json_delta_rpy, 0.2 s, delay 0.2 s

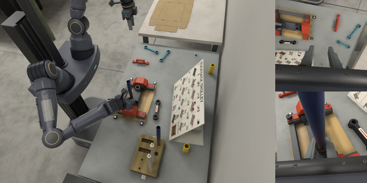R 457 -56 99, 20 74 -64, 96 -26 0, 20. L 404 232 431, 4 0 -100, -7 100 0, 33. Base. Camera 787 -667 1095, -25 54 -80, 95 30 -10

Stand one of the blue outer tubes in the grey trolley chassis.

{"right": {"position": {"x": 0.1, "y": 0.5, "z": 0.4}, "rotation": {"roll": 0.1, "pitch": -0.1, "yaw": 0.0}, "grip": 0.34}}
